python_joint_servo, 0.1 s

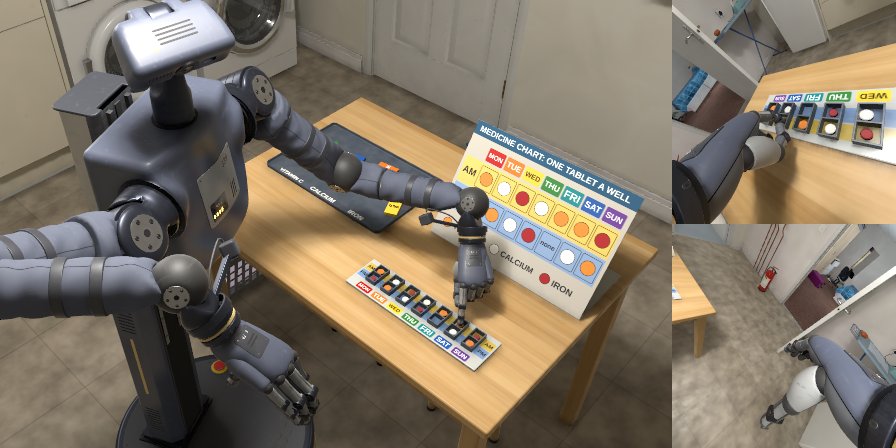R joints 35 122 -20 131 104 -53 31, 382 -380 390, 0 0 -100, 100 0 0, 96, tips 15 -12 123, 21 106 124, 4 106 125, -13 107 122, -28 104 102. L joints 31 25 -19 72 65 -78 -63, 571 216 21, 1 -2 -100, -34 94 -2, 0, tips 32 -78 95, 29 -111 121, 5 -40 64, -10 -38 59, -22 -37 54. Torso joints 683. Base. Camera 661 -912 1236, -24 70 -67, 95 33 0
right.servo_j([0.604, 2.132, -0.348, 2.282, 1.808, -0.933, 0.544])
right.gripper.move(0.096)
right.move_thumb(0.015, -0.012, 0.123)
right.move_index(0.021, 0.106, 0.124)
right.move_middle(0.004, 0.106, 0.125)
right.move_ring(-0.013, 0.107, 0.122)
right.move_little(-0.028, 0.104, 0.102)
left.servo_j([0.536, 0.440, -0.328, 1.264, 1.132, -1.363, -1.098])
left.gripper.move(0.000)
left.move_thumb(0.032, -0.078, 0.095)
left.move_index(0.029, -0.111, 0.121)
left.move_middle(0.005, -0.040, 0.064)
left.move_ring(-0.010, -0.038, 0.059)
left.move_little(-0.022, -0.037, 0.054)
torso.move(0.683)
base.move(0.000, 0.000, 0.000)

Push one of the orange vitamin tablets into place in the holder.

right.servo_j([0.600, 2.130, -0.346, 2.280, 1.807, -0.934, 0.544])
left.servo_j([0.538, 0.436, -0.335, 1.264, 1.123, -1.361, -1.091])
left.move_thumb(0.032, -0.078, 0.094)
left.move_index(0.029, -0.110, 0.121)
left.move_little(-0.022, -0.037, 0.055)
